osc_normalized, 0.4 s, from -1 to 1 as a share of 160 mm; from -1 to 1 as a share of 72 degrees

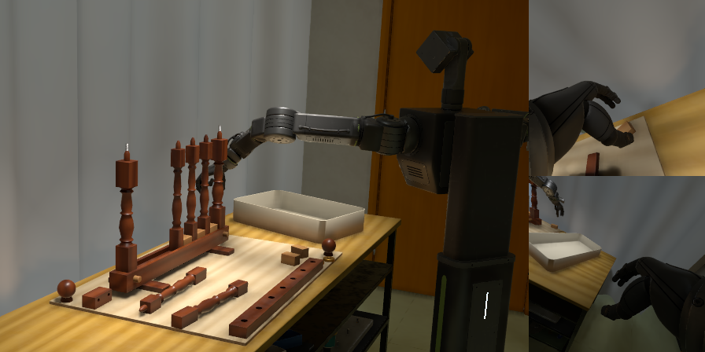R 493 -358 275, -1 40 -92, 77 59 25, 45, tips 13 11 105, 20 68 106, 5 68 106, -8 34 56, -18 33 50. L 586 541 152, 10 1 -99, -57 -82 -7, 54, tips 12 -6 104, 20 -73 105, 6 -73 105, -8 -34 55, -18 -33 50. Base. Camera -1574 1432 658, 88 -44 -19, -44 -90 4

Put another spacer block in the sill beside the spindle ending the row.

[0.000, 0.000, 0.000, 0.000, 0.000, 0.000, -0.11, 0.000, 0.000, 0.000, 0.000, 0.000, 0.000, 0.000, 0.000, 0.000, 0.000, 0.000, 0.000, 0.000, 0.000, 0.000, -0.063, 0.233, -0.360, -0.009, 0.007, 0.069, -0.36, 0.000, 0.000, 0.000, 0.000, 0.000, 0.000, 0.000, 0.000, 0.000, 0.000, 0.000, 0.000, 0.000, 0.000, 0.000, 0.000, 0.000, 0.000]
